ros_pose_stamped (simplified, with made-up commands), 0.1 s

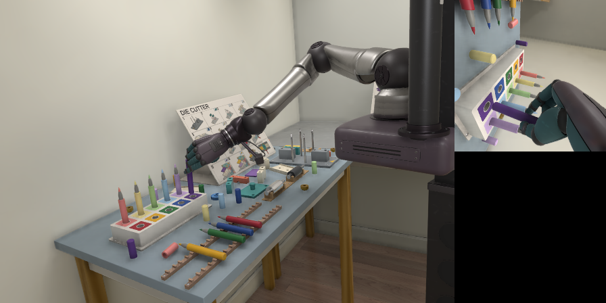R 505 362 129, 78 35 -53, -39 92 4, 4, tips 16 33 124, 16 59 125, 7 45 62, -10 43 56, -22 42 51. Base. Camera -356 853 420, 78 -58 -25, -61 -78 -11
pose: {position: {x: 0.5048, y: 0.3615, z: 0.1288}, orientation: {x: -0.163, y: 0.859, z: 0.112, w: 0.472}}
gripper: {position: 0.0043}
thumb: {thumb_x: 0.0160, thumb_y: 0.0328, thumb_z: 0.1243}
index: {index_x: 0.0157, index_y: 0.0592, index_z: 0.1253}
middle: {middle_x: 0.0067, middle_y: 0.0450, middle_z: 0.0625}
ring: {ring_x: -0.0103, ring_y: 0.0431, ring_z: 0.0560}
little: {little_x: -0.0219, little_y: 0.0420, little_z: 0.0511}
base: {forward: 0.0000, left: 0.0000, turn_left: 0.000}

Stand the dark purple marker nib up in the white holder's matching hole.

pose: {position: {x: 0.5052, y: 0.3614, z: 0.1230}, orientation: {x: -0.179, y: 0.854, z: 0.082, w: 0.482}}
gripper: {position: 0.0000}
thumb: {thumb_x: 0.0169, thumb_y: 0.0440, thumb_z: 0.1212}
index: {index_x: 0.0178, index_y: 0.0488, index_z: 0.1222}
middle: {middle_x: 0.0066, middle_y: 0.0451, middle_z: 0.0625}
ring: {ring_x: -0.0104, ring_y: 0.0434, ring_z: 0.0558}
little: {little_x: -0.0213, little_y: 0.0411, little_z: 0.0510}
